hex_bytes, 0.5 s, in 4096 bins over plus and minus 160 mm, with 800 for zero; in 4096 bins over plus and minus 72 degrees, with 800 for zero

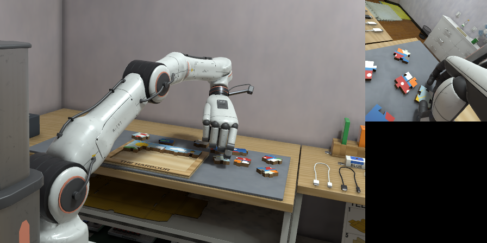R 162 406 1232, 0 100 -1, 6 -1 -100, 28, tips 24 32 155, 24 101 157, 9 62 106, -14 57 93, -30 56 85. Base. Camera 434, 2 24 97, 100 -8 0

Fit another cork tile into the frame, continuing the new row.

8077E18007FE800833CBA800800800800800800800800800800800800800800800800800800
